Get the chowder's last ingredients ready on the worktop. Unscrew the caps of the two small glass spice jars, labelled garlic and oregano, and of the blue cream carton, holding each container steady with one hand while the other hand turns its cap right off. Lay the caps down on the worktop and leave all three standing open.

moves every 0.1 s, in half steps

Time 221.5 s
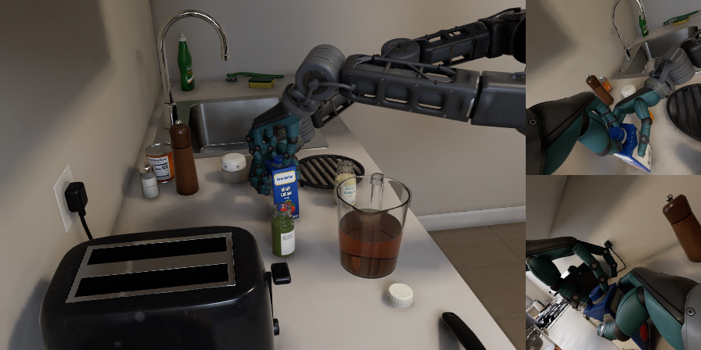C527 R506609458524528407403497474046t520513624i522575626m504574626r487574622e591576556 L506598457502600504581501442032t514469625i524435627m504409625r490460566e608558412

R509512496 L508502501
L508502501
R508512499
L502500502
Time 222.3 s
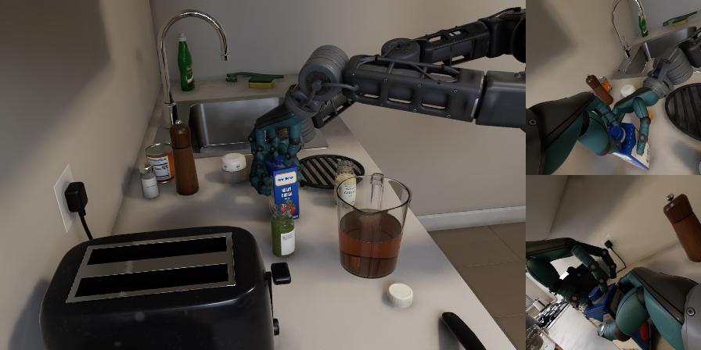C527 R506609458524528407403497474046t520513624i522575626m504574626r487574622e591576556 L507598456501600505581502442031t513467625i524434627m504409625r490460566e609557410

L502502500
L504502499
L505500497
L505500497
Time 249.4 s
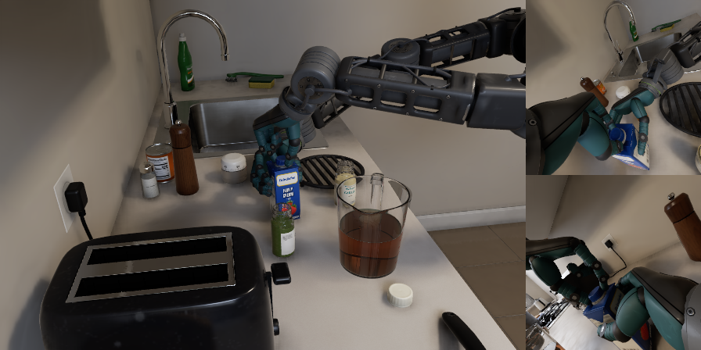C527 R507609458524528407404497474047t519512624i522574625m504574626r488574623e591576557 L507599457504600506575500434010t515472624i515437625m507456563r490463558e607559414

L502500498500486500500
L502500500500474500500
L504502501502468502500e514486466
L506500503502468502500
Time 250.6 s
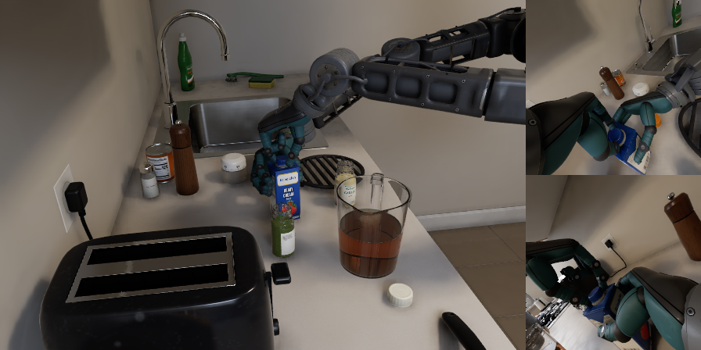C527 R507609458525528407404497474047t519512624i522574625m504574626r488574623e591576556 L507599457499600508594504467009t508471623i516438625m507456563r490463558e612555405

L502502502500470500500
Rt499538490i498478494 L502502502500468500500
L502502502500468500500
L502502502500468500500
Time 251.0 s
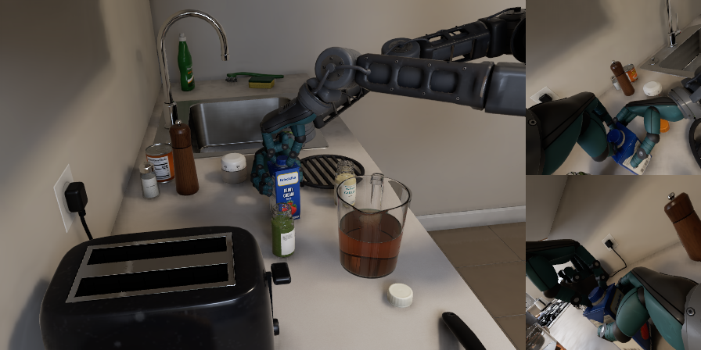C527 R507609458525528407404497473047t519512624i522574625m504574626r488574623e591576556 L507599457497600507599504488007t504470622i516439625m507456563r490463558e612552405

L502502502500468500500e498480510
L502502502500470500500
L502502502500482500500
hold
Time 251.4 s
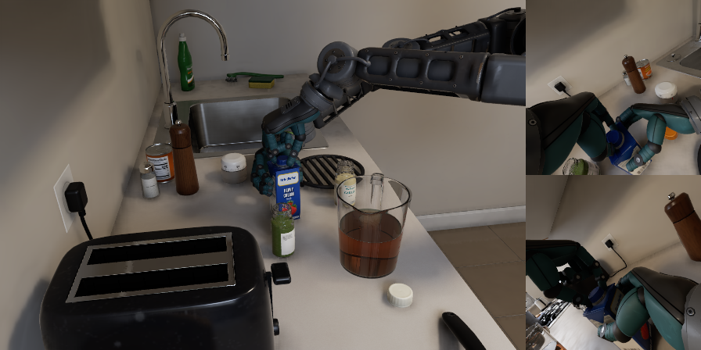C527 R507609458525528407404497473047t519512624i522574625m504574626r488574623e591576557 L507599458495600507600504506006t500469621i517441624m507456563r490463558e611550407

hold
L502502498500524498500t515476492i504525488
L502500498499552496500t505492499i501509497
L501500496498570498500t500501500i500499500
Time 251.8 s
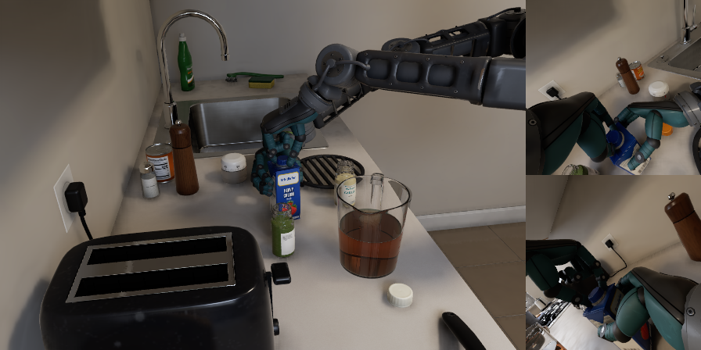C527 R507609458525528407404497473047t519512624i522573625m504574626r488574623e591576557 L507599458498600507599503490008t501471622i516440625m507456563r490463558e611552406

Rt500538490r500494499 L501500496498578498500t499502500i501497500
L499500494500576498500t498504499i500497500
L499500496500570498500t506509501i500490500m500501505r500499504
L500500500500548500500t510507502i499489500m500500506
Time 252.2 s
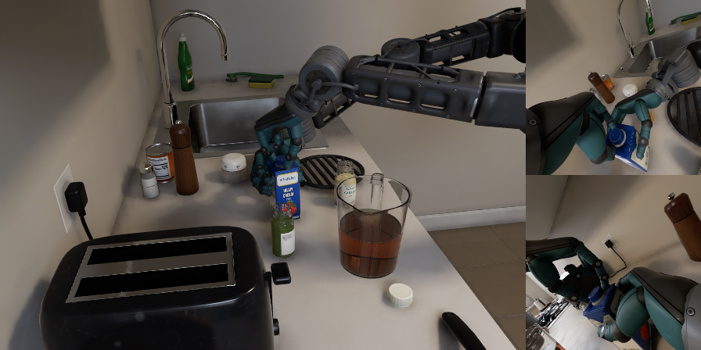C527 R507609458524528407404497474047t519512624i521574625m504574626r488574623e591576557 L507599457503600506585501447014t500474622i517435625m507456563r490463558e609558411

L502502502500522500500t511504502i499492500m500499507r500499504
Lt508501501i499498500m499500506r500498504
L502500498t505500501i499501500r500498504
Lm500500503
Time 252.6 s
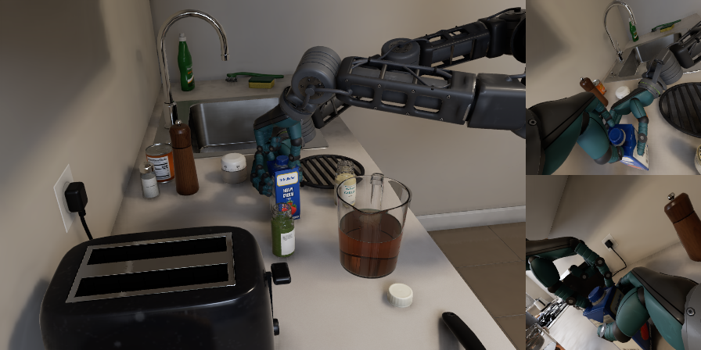C527 R507609458524528407404497474047t519512624i521574625m504574626r488574623e591576556 L507599457504600506575500434024t513480624i515426625m506456572r490461564e607559414

hold
Lt501498500i500503500
Lt501495499i501504499
Lt501498500i500502500
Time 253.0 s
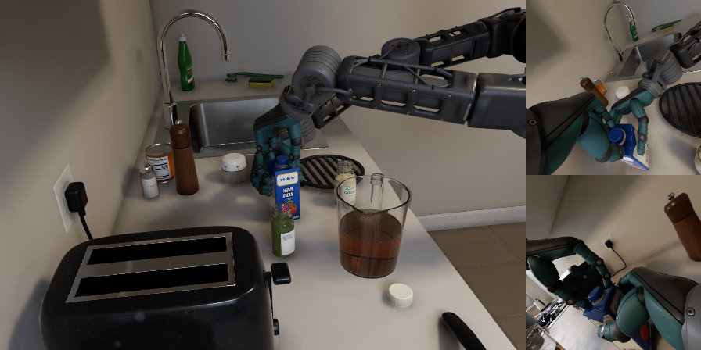C527 R507609458524528407404497474047t519512624i521574625m504574626r488574623e591576556 L507599457504600506576500434022t515479624i515428625m507456574r490460566e608559414

L502502502t500494499i500505499m500500499r500500499
Lt500501501i499499501m499500500r500500501
Lr500500501
L502500500m500500501
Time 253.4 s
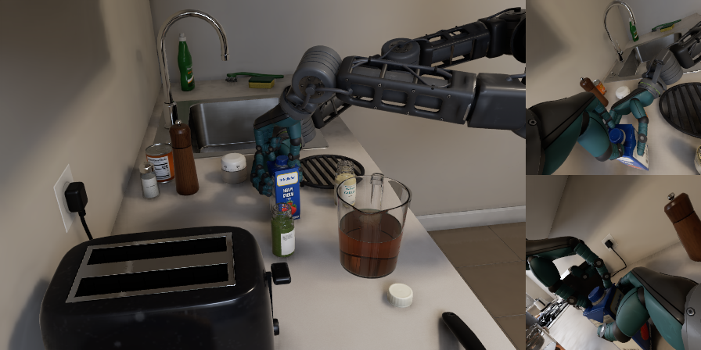C527 R507609458524528407404497474047t519512624i521574625m504574626r488574623e591576556 L507599457504600506576500435020t515477625i515429626m506456574r490460567e608559414

Rt501538490i499478494m499490497r500493498 Lt500501500
Lr500500499
L504502501
Rr500495499
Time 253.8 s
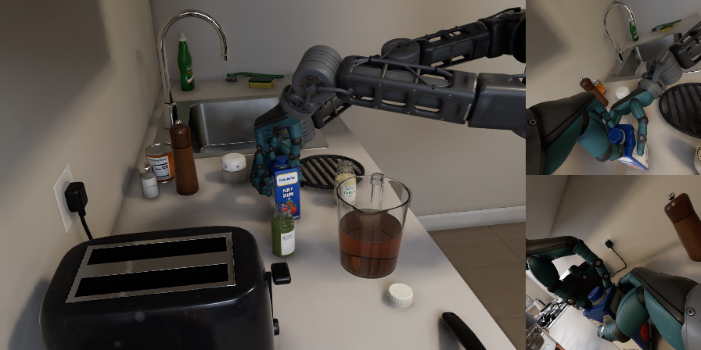C527 R506609458524528407404497474047t519512624i522574625m503574625r487573622e591576556 L507599457504600506576500434020t515478625i515428626m506456574r490460566e608559413

hold
R504512501
hold
hold
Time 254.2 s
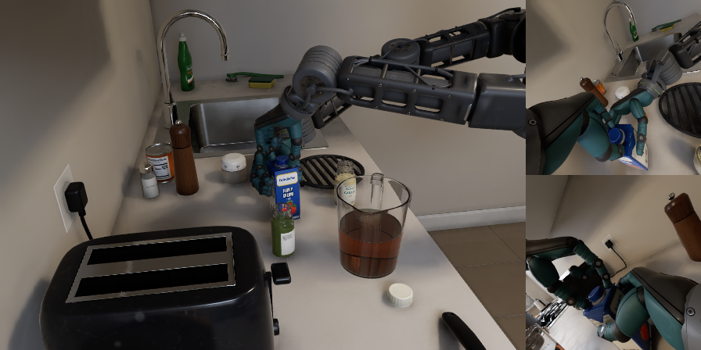C527 R506609458524528407404497474047t520512624i522574625m503574625r487573622e591576556 L507599457504600506576500435020t515478625i515428626m506456574r490460566e608559413

hold
hold
L502502502
hold
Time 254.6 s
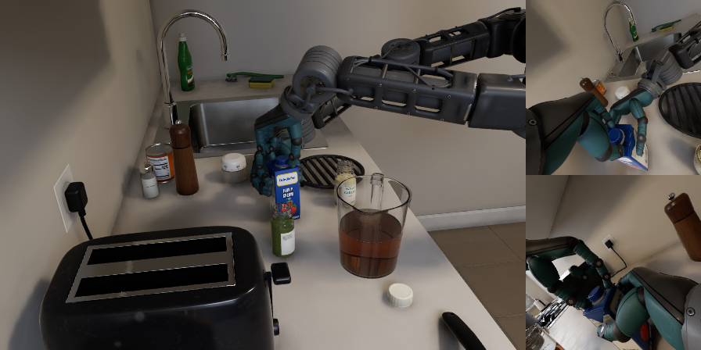C527 R506609458524528407404497474047t520512624i522574625m503574625r487573622e591576556 L507599457504600506576500434020t515478625i515428626m506456574r490460566e608559413

hold
hold
Lt500494500i500507500
L500500498
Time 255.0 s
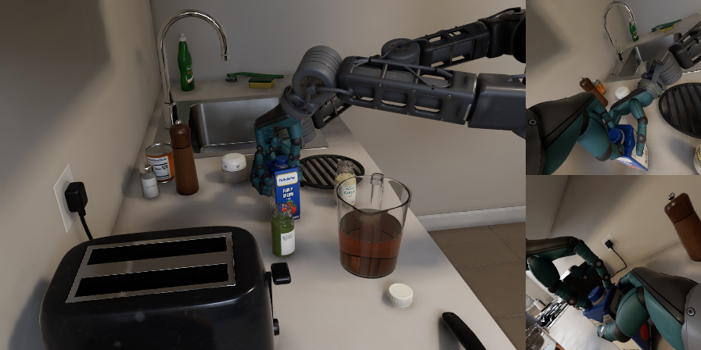C527 R506609458524528407404497474047t520512624i522574625m503574625r487573622e591576556 L507599457504600506576500435018t515476625i515429626m506456574r490460566e608559413

Lt500494500i500507500
Lt500500499i501507500
L502502500t500493498i501509498
Lt502479493i504521492m500500497r500500498
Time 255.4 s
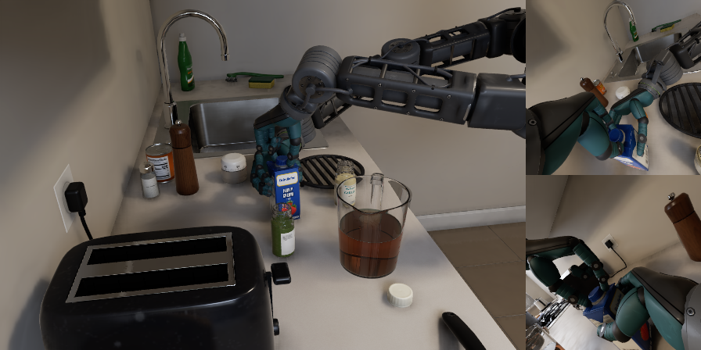C527 R506609457524528407404497474047t520512624i522574625m503574625r487573622e591576556 L507599457504600506576501434013t515474624i515436626m506456574r490460566e608559413

Lt504466487i506531485r500500497
Lt504463484i506533483m500500497r500500497
Li506533483m500500497r500500497
Lm500500497r500500497
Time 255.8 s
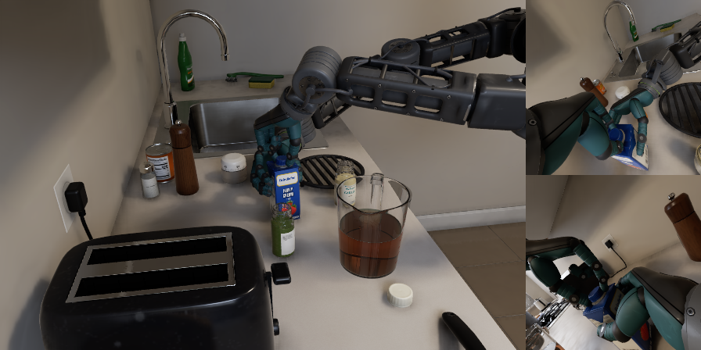C527 R506609458524528407404497474047t520512624i522574625m503574625r487573622e591576556 L507599457504600506576500434010t515472624i516437625m506456570r490460562e608559413

Lm500500497r500500497
Rt499539490m501490498 Lm500500497r500500497
hold
Lm500500497r500499498
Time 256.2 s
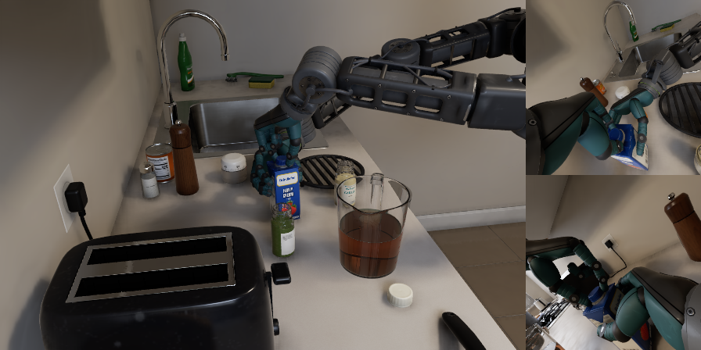C527 R506609458524528407404497474047t520512624i522574625m504574626r487573622e591576556 L507599457504600506576500434010t515472624i515437625m507456567r490460558e608559413

hold
Lm500500497r500499498
hold
hold
Lm500499499r500503502
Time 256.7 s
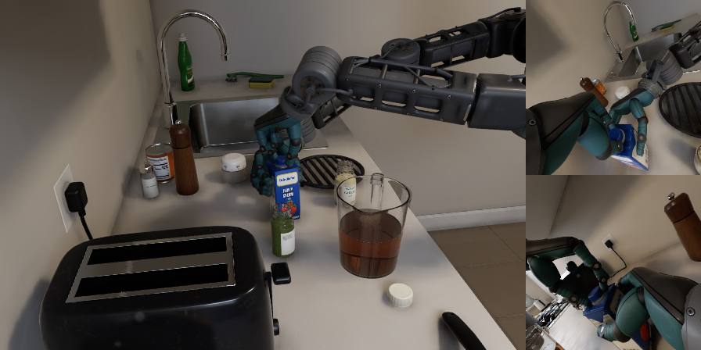C527 R506609458524528407404497474047t520512624i522574625m504574626r487573622e591576556 L507599457504600506576500434010t515472624i515437625m507456563r490459556e608559413

hold
Lr500503502
hold
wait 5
L500500498
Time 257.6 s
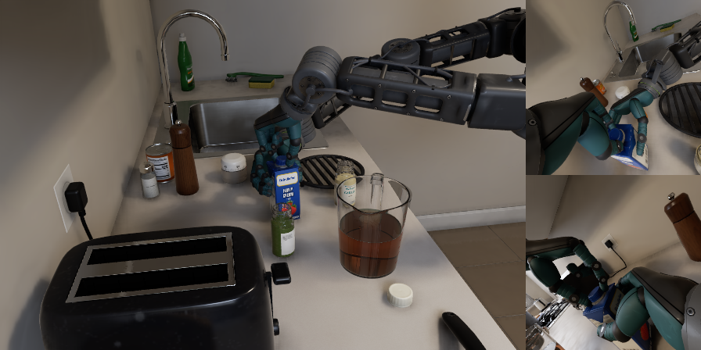C527 R506609458524528407404497474047t520512624i522574625m504574626r487573622e591576556 L507599457504600506576500434010t515472624i515437625m507455563r490462559e608559413

L498500498500498500500
L500500498500488500500e502488490
L502502498500476500500
L502502498500470500500
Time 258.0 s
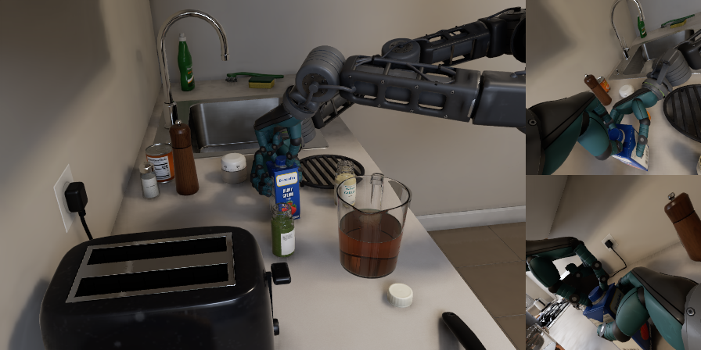C527 R506609457524528407404497474047t520512624i522574626m504574626r487574623e591576556 L507599457504600506582501443010t513471624i516437625m507455563r490462559e609558411

L502502498502470502500
L504502501502468502500
L504502499500468502500
L502502500500468500500
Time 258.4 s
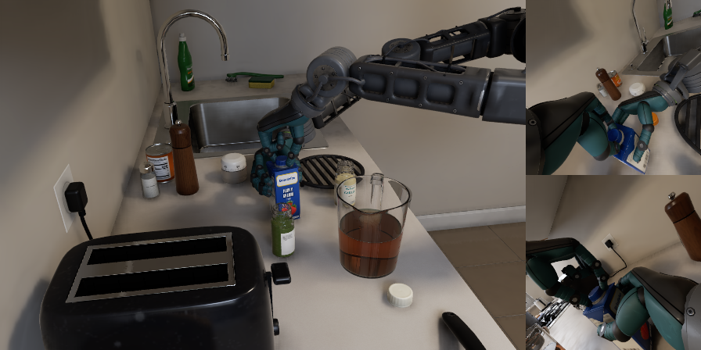C527 R506609457525528407404497474047t520513624i522574626m504574626r487574623e591576556 L507599457501600507592502462010t509471623i516437625m507455563r490462559e611556407

L502502498502470500500
L502502498502480500500
hold
hold
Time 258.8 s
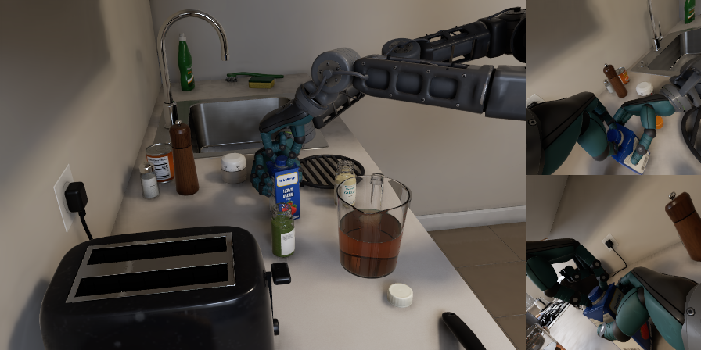C527 R507609457525528407404497473047t520513624i522574626m504574626r487574623e591576556 L507599457500600508596503472009t506471623i517438625m507455563r490462559e612554405

hold
L502502500498484502500
L502502500500470502500e502476500
L502502500500462500500
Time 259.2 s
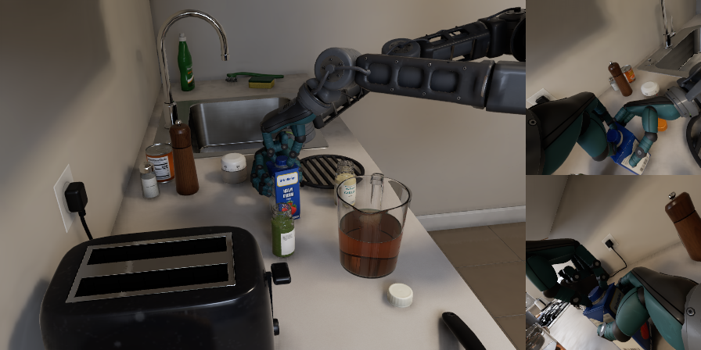C527 R507609457525528407404497473047t520513624i522574626m504574626r487574623e591576556 L507599457498600508599504485008t503470622i517438625m507455563r490462559e612552405

L500502500500460500500
Rt498538490m500489496r501494499 L502504502500460500500
L501504504500464502500
L502502500500476502500
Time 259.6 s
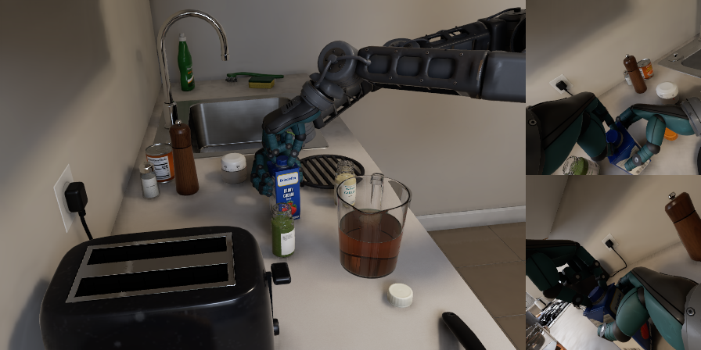C527 R507609457525528407404497473047t519512624i522574626m504574625r488574623e591576556 L507599458495600507599504510007t499469621i517440624m507455563r490462559e611549408

hold
hold
hold
L503502505500500498500
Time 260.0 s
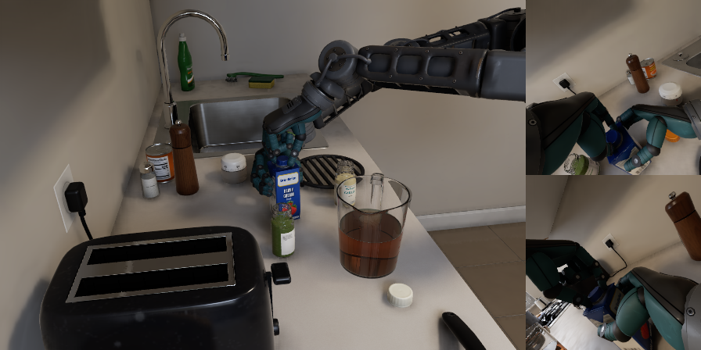C527 R507609457525528407404497473047t519512624i522574626m504574625r488574623e591576556 L507599458495600507599505512006t499469621i517440624m507455563r490462559e611548408

L503502507
L503502507500498498500
hold
hold
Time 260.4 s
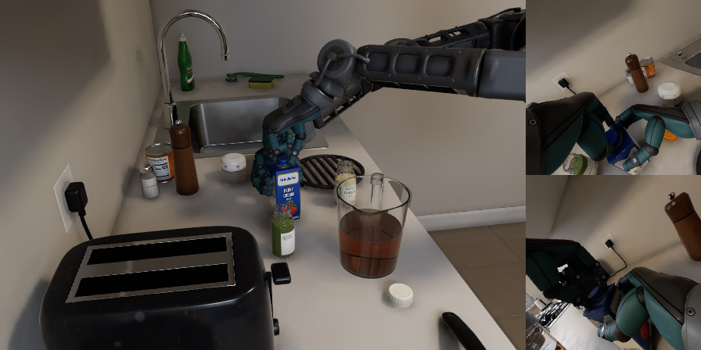C527 R507609458525528407404497473047t519512624i522574626m504574625r488574623e591576556 L507599458496600507599503512006t498469621i517440624m507455563r490462559e611548409

Rt500538490
hold
hold
Lt524467487
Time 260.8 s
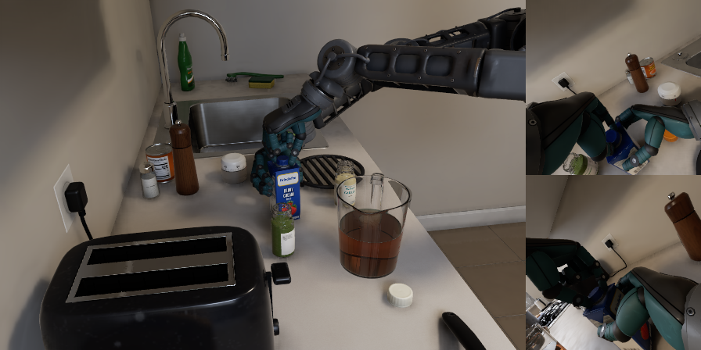C527 R507609458525528407404497473047t519512624i522574626m504574625r488574623e591576556 L507599459496600507599503513007t499469621i517440624m507455563r490462559e611548409

hold
hold
hold
L502502502500500500500
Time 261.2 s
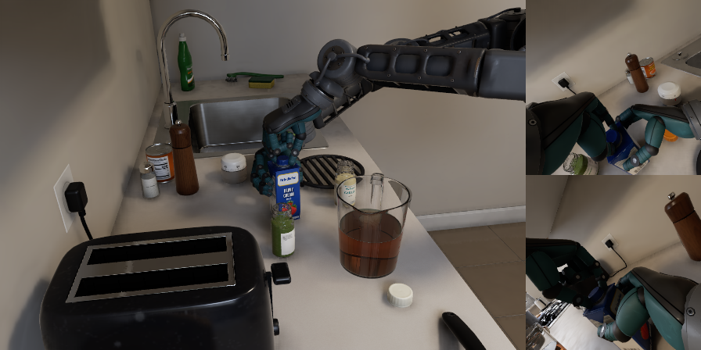C527 R507609458525528407404497473047t519512624i522574625m504574625r488574623e591576557 L507599458496600506599503512007t500470622i517440624m507455563r490462559e611548409

hold
hold
hold
hold
L502500500
